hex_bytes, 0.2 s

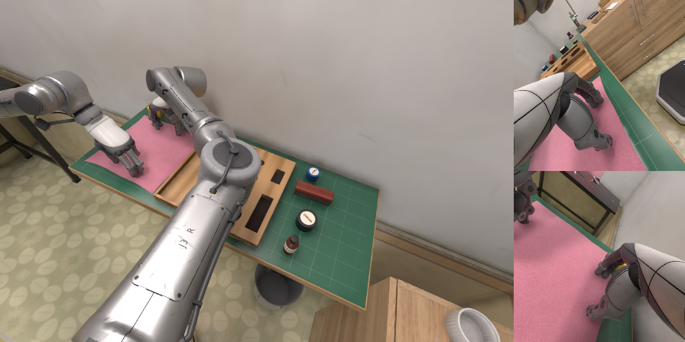R -254 557 603, -1 100 1, -90 -1 44, 60, tips 12 12 134, 26 86 135, 7 90 135, -11 43 72. L -337 558 432, 1 100 0, -90 1 44, 61, tips 12 -11 134, 26 -89 135, 7 -87 135, -11 -43 71. Base. Camera 574, 7 78 62, 100 -9 0

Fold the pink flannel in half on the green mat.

80080080080080080095F8008008008007D28008008057FA8008008008008008008008008008F77F483F7FF800800800801826801800800800800800800
